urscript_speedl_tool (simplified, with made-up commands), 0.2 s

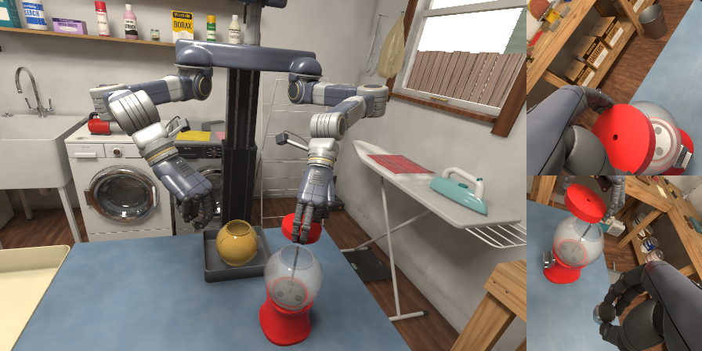R -115 334 462, 0 100 0, 92 0 -39, 18, tips 14 30 124, 24 66 125, 5 59 125, -10 43 56, -22 42 51. L 123 358 505, 0 100 1, 25 -1 97, 84, tips 15 2 124, 24 -97 125, 6 -97 125, -10 -43 56, -22 -42 51. Base. Camera 1468, 4 43 90, 100 -9 0

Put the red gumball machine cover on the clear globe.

right: speedl(in_tool([-0.002, -0.003, 0.001, 0.00, 0.00, 0.00]), a=5)
right: rq_move(248)
right: set_thumb([0.000, 0.000, 0.000])
right: set_index([0.000, 0.000, 0.000])
right: set_middle([0.000, 0.000, 0.000])
right: set_ring([0.000, 0.000, 0.000])
right: set_little([0.000, 0.000, 0.000])
left: speedl(in_tool([0.008, -0.124, 0.049, -0.01, 0.00, 0.00]), a=5)
left: rq_move(71)
left: set_thumb([0.000, 0.000, 0.000])
left: set_index([0.000, 0.000, 0.000])
left: set_middle([0.000, 0.000, 0.000])
left: set_ring([0.000, 0.000, 0.000])
left: set_little([0.000, 0.000, 0.000])
set_base([0.000, 0.000, 0.00])
